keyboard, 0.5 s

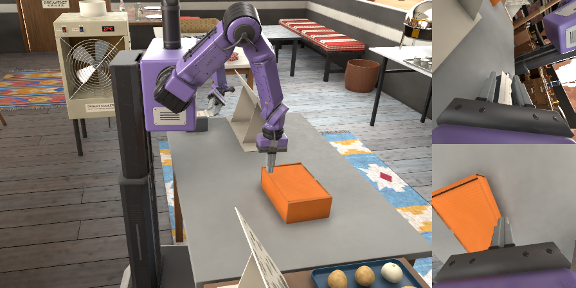R 194 682 1179, 0 100 0, -99 0 -11, 0. L -1 753 1882, -16 29 -94, -66 -74 -12, 34. Base. Camera 842, 1 45 89, 100 -1 0

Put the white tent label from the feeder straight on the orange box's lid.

L> a11 r12 s2 x12
